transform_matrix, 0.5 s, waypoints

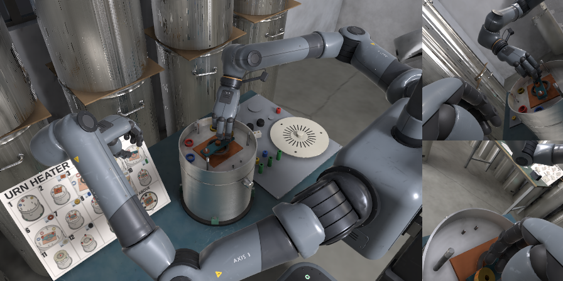R 479 71 270, 1 0 -100, -46 89 0, 30, tips 17 23 124, 26 70 124, 6 70 125, -13 40 66. L 523 366 373, 10 -33 -94, -26 90 -34, 20, tips 17 -29 123, 25 -65 125, 6 -65 124, -14 -66 121. Base. Camera -51 624 991, 52 -48 -70, -67 -74 0
right matrix: -0.885 -0.465 0.007 0.479 -0.465 0.885 -0.001 0.071 -0.005 -0.004 -1.000 0.270; gripper: 0.030; thumb: 0.017 0.023 0.124; index: 0.026 0.070 0.124; middle: 0.006 0.070 0.125; ring: -0.013 0.040 0.066
left matrix: -0.959 -0.264 0.099 0.523 -0.282 0.901 -0.330 0.366 -0.002 -0.344 -0.939 0.373; gripper: 0.020; thumb: 0.017 -0.029 0.123; index: 0.025 -0.065 0.125; middle: 0.006 -0.065 0.124; ring: -0.014 -0.066 0.121
base: 0.000 0.000 0.000

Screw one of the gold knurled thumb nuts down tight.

right matrix: -0.612 -0.791 -0.004 0.477 -0.791 0.612 0.001 0.072 0.002 0.003 -1.000 0.270; gripper: 0.006; thumb: 0.018 0.035 0.122; index: 0.025 0.064 0.124; middle: 0.006 0.063 0.124; ring: -0.013 0.040 0.064
left matrix: -0.959 -0.264 0.099 0.523 -0.282 0.901 -0.331 0.367 -0.002 -0.345 -0.938 0.373; thumb: 0.017 -0.028 0.124; ring: -0.015 -0.065 0.121
